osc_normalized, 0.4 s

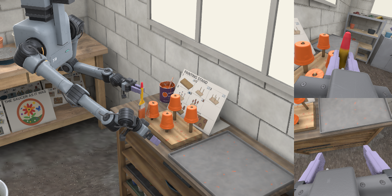R 734 -298 1177, 38 52 -76, 80 -59 0, 94. L 476 230 1125, 94 -35 -3, -35 -94 1, 20. Base. Camera 1303 -1848 2300, -31 82 -48, 94 35 -1

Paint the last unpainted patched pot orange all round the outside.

[0.000, 0.000, 0.000, 0.000, 0.000, 0.000, -1.00, 0.084, 0.101, 0.148, 0.000, 0.000, 0.000, 1.00, 0.000, 0.000, 0.000]
